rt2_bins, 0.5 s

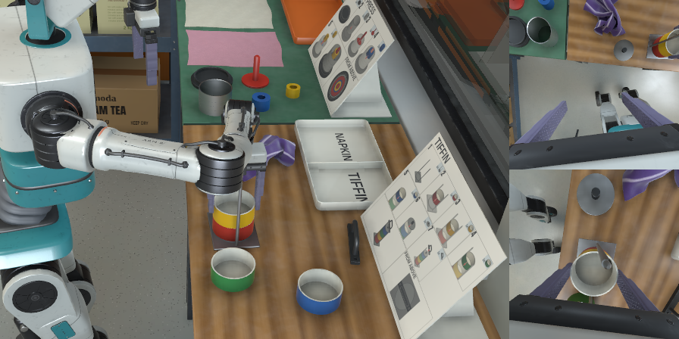R 445 -153 82, 0 0 -100, 98 -19 0, 99. L 320 200 280, 0 0 -100, 0 -100 0, 128. Base. Camera -53 -1406 1222, 32 73 -61, 93 -35 7

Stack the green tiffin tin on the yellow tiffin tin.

0 127 128 128 128 128 128 24 128 128 128 128 128 128 0 128 128 128
